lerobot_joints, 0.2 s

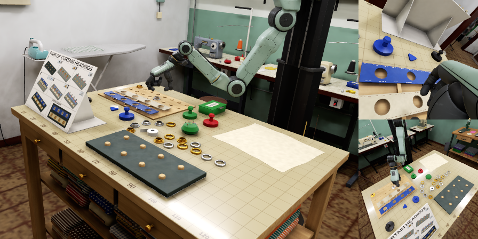R joints 26 22 108 3 -93 -4, 628 -234 84, 0 0 -100, 94 -35 0, 29, tips 22 23 129, 22 89 130, 8 52 89, -14 49 79. Torso joints 652. Base. Camera 1356 1239 595, -47 -80 -37, -87 48 7
{"j1.pos": 26.2, "j2.pos": 22.1, "j3.pos": 107.8, "j4.pos": 3.5, "j5.pos": -93.0, "j6.pos": -4.3, "grip.pos": 25, "thumb_x.pos": 21.7, "thumb_y.pos": 22.6, "thumb_z.pos": 128.6, "index_x.pos": 21.9, "index_y.pos": 89.4, "index_z.pos": 130.1, "middle_x.pos": 8.3, "middle_y.pos": 52.2, "middle_z.pos": 89.2, "ring_x.pos": -13.8, "ring_y.pos": 48.9, "ring_z.pos": 79.2, "t1.pos": 651.9, "forward.pos": 0.0, "left.pos": 0.0, "turn_left.pos": 0.0}

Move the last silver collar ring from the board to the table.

{"j1.pos": 29.7, "j2.pos": 21.6, "j3.pos": 106.0, "j4.pos": -0.2, "j5.pos": -90.3, "j6.pos": -0.3, "grip.pos": 26, "thumb_x.pos": 21.6, "thumb_y.pos": 22.5, "thumb_z.pos": 128.6, "index_x.pos": 22.4, "index_y.pos": 89.7, "index_z.pos": 130.1, "middle_x.pos": 8.3, "middle_y.pos": 52.6, "middle_z.pos": 88.9, "ring_x.pos": -13.8, "ring_y.pos": 48.9, "ring_z.pos": 79.3, "t1.pos": 651.8, "forward.pos": 0.2, "left.pos": 0.0, "turn_left.pos": 0.0}
